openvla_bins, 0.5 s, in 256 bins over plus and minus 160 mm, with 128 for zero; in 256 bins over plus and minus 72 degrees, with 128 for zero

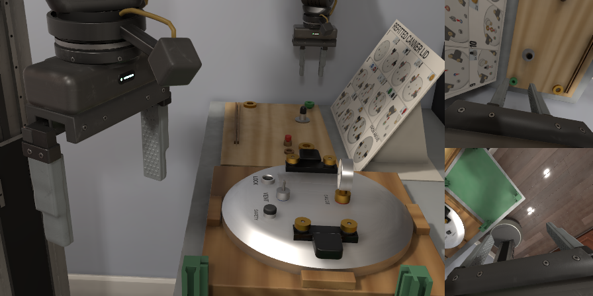R -93 38 454, -2 90 43, -50 36 -78, 110. L 239 -207 1455, -1 90 43, -100 -4 4, 39. Base. Camera 567, 2 -90 -43

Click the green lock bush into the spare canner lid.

128 128 128 128 128 128 255 134 160 173 128 128 128 92 128 128 128
